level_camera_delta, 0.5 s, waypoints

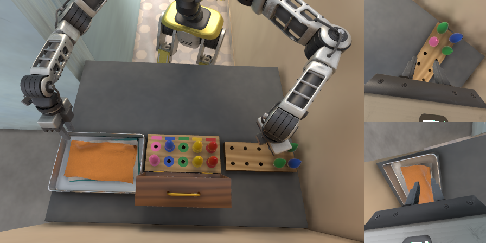R -389 672 222, -1 95 -32, 2 32 95, 28. L 304 624 185, 29 95 10, 32 0 -95, 41. Base. Camera 1561, 2 93 37, 100 -2 0

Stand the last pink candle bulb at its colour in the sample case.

R500500500 L557512499500463500500 B500500500
